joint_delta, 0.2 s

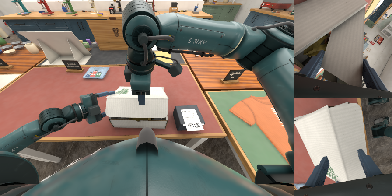R joints 98 13 -78 112 -87 100 10, 351 16 247, 17 2 -99, -99 3 -17, 62. L joints -11 64 -12 137 -122 24 -68, 396 158 146, 64 -69 -35, 52 6 85, 75. Torso joints 376. Base. Head 0 49. Camera 107 0 501, 66 0 -75, 0 -100 0

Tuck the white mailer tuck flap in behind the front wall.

R517468476482507489521500 L504501498499507508506495 B500500500
